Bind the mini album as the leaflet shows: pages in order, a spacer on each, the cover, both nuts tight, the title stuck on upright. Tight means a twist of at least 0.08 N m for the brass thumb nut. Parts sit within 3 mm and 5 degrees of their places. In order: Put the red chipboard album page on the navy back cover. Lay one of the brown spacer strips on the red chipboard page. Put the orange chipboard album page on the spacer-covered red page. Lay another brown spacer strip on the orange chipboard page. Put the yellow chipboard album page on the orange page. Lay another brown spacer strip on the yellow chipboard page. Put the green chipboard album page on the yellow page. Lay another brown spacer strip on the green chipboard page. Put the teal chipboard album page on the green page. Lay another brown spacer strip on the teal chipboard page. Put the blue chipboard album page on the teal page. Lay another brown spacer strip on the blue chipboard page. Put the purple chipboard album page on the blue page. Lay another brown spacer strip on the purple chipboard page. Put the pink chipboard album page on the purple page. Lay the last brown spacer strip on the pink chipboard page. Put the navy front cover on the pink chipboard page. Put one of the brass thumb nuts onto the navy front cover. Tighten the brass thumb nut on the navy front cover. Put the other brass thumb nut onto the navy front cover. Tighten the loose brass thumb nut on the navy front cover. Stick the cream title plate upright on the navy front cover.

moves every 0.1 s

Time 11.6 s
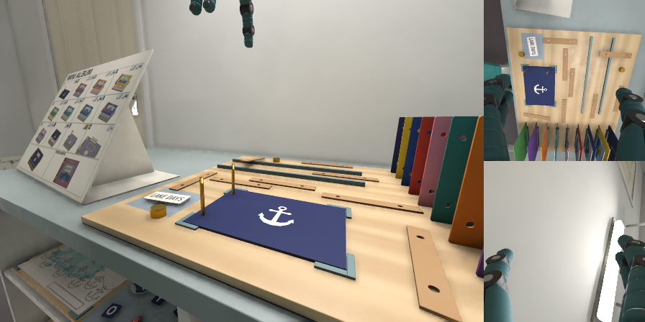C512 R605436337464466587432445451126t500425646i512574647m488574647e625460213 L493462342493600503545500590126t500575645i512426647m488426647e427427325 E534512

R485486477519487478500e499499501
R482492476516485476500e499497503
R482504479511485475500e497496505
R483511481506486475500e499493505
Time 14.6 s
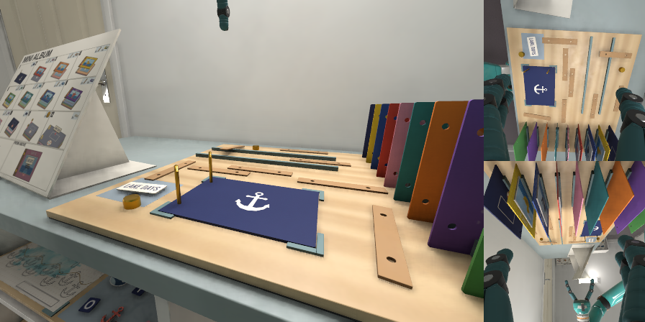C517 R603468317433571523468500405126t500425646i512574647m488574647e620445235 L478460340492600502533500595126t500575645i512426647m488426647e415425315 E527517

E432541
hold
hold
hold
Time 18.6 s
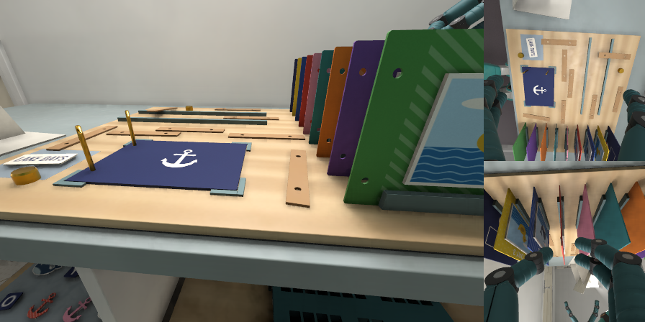C525 R575490341430571507491501400027t500477645i512521647m488521647e618452263 L451456333492600500509500600126t500582641i512420643m488420643e396422293 E513525

R481519506i500501500m500501500
R481519503
R485515502
R490510501
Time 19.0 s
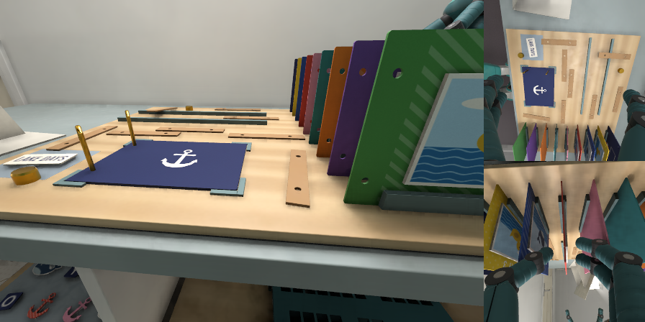C525 R567498343430571507491501400027t500477645i512522647m488522647e617455265 L451456333492600500509500600126t500582641i512420643m488420643e396422293 E513525

R494506500
hold
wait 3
Rt500504500i500495500m500495500
hold
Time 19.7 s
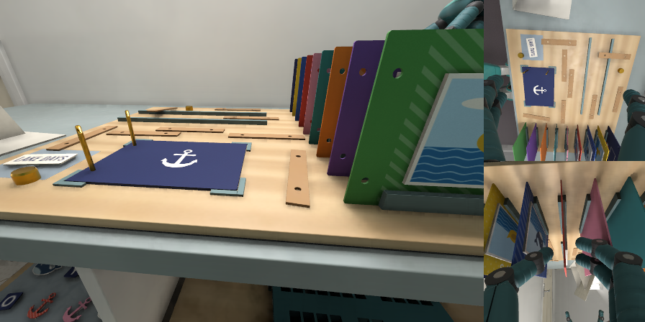C525 R566499343430571507491501400026t500478645i512521647m488521647e617456265 L451456333492600500509500600126t500582641i512420643m488420643e396422293 E513525

Rt500504500i500495500m500495500
Rt500504500i500495500m500495500
Rt500504500i500495500m500495500
Rt500504500i500495500m500495500
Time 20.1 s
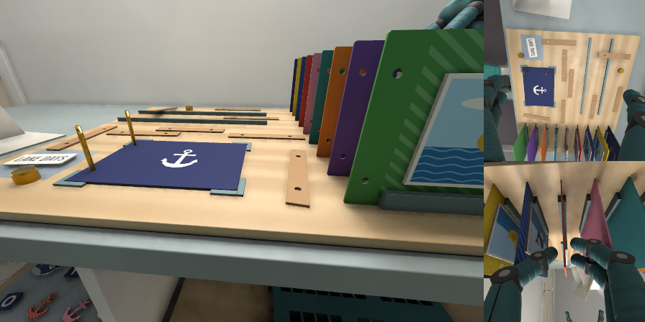C525 R566499343430571507491501400014t500484645i512515647m488515647e617455265 L451456333492600500509500600126t500582641i512420643m488420643e396422293 E513525

Rt500504501i500495500m500495500
Rt500504501i500495500m500495500
Rt500505500i500495500m500494500
Rt500506500i500494500m500494500
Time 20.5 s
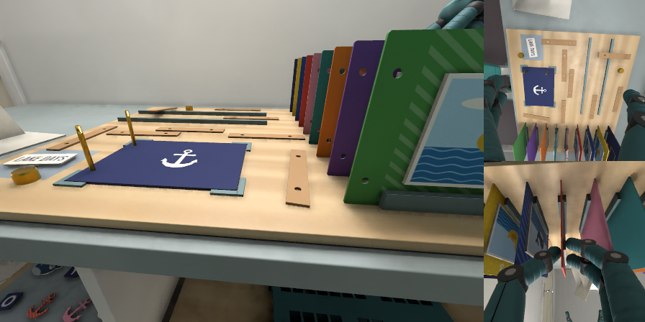C525 R566499343430571507491501400003t500488646i512509647m488509647e617455265 L451456333492600500509500600126t500582641i512420643m488420643e396422293 E513525

R500499500t500506500i500497500 L501502499
R500493500t500507496i500494497m500495497 L504508495501500499500
R500484500t500517490i500486492m500488493 L507517489501501498500
R500471500t500525484i500478488m500481489e497485500 L511527482501502497500
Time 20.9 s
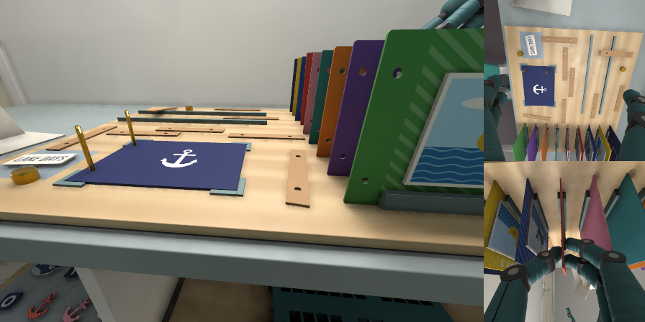C525 R566495343430571507491500400000t500491645i512508647m488505646e617454265 L452460331493600502510499600126t500582641i512420643m488420643e394423292 E513525

R500460500e496479500 L514532477501502496500
R500452500499500500500t500525485m500481490 L517528472502502495500
R500450500t500524486 L520520468502503494500
R498449500i500478489 L522508464503504492500
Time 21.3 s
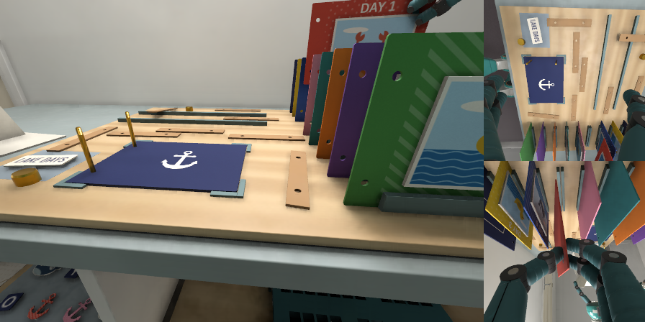C525 R566476342430571506491500400000t500492645i512507646m488505646e614446266 L460472319500600505513495599126t500582641i512420643m488420643e390426290 E513525

R495456499497501500500 L522499464503504491500e494504495
R488472496492501501500 L517496471502503493500
R480489493487500502500 L511497481501502495500
R475499492484500502500 L506498492
